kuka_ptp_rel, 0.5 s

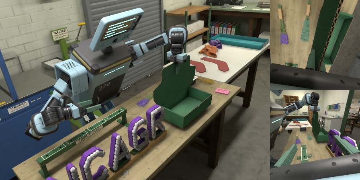R joints 19 49 38 125 -44 76 -61, 356 -310 260, 25 97 -7, 94 -23 24, 110. L joints 147 42 -96 99 -67 100 146, 489 212 271, 0 -1 -100, 100 -3 0, 3. Torso joints 380. Base. Camera 1174 -832 829, -62 62 -47, 73 68 -7

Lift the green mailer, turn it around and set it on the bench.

R: PTP_REL {A1 -0.07, A2 -0.07, A3 -0.05, A4 -0.05, A5 -0.05, A6 0.05, A7 -0.09}
L: PTP_REL {A1 0.94, A2 2.50, A3 1.51, A4 -4.02, A5 -0.27, A6 4.54, A7 -24.68}
L: GRIP(0.0)
